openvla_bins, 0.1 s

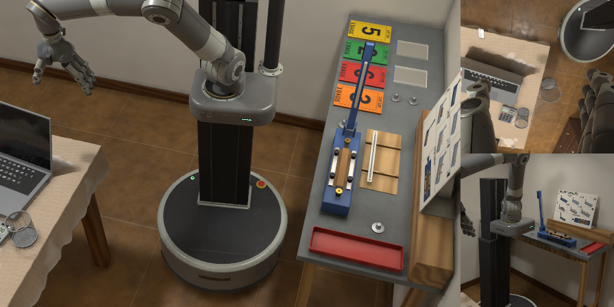R -554 -238 1838, -2 68 74, 99 9 -5, 152, tips 0 -92 176, 30 90 178, 0 90 178, -30 90 178. Base. Camera 1495, 2 -67 -74

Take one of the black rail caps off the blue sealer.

128 128 128 128 128 128 255 128 128 128 128 128 128 128 128 128 128 128 128 128 128 134
